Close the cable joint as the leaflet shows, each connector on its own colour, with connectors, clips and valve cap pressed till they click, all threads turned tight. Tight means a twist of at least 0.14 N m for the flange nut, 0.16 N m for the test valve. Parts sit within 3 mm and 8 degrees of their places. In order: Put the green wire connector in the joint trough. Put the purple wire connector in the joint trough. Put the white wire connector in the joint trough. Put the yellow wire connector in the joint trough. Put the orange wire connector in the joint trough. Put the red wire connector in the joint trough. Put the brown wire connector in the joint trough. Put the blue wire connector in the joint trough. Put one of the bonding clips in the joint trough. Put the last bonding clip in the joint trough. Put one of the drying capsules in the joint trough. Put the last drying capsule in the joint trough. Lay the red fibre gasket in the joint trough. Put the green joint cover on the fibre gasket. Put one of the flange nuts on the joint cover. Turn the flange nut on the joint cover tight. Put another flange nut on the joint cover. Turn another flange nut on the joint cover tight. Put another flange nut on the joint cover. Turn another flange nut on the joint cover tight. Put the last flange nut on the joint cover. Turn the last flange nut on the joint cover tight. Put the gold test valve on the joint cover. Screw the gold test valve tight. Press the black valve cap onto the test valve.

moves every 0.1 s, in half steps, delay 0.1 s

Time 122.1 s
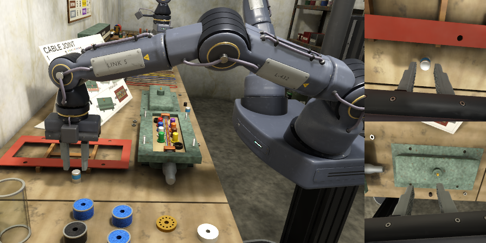C523 R487554541500600500478500597038e560466544 L448597398500600500600500508030e523514388

L503518497
L503512497
hold
hold
hold
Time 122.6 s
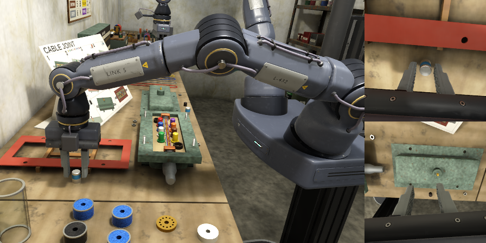C523 R487554541500600500478500597038e560466544 L448601398500600500600500508030e522517388

L503498500501500502485
hold
hold
hold
hold
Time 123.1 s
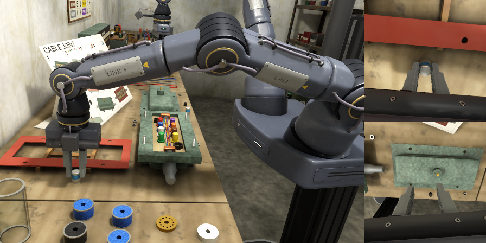C523 R487554541500600500478500597038e560466544 L448601398499600500600501508019e522516388

hold
L503500497500500500496
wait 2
L504484499
L508466501
L525450510500500500500
L545448522
L568448534
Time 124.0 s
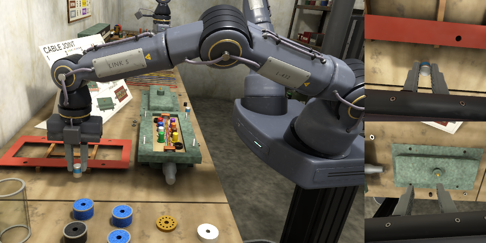C523 R487554541500600500478500597038e560466544 L450596398500600500600500508019e524511387

L583456542
L592464545
L592472545
L596478547
L597480546
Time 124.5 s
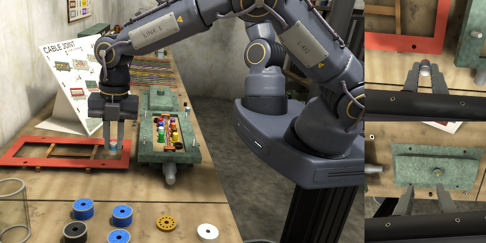C523 R487554541500600500478500597038e560466544 L471585409499600500600501508019e536488385

L598482547
L596486547
L596490547
L592494545
L578502539
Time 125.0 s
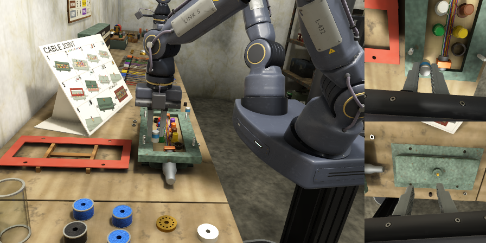C523 R487554541500600500478500597038e560466544 L495581422499600500600501508019e548474388

L562512529
L538520517
L518522506
L506514500
L503504500
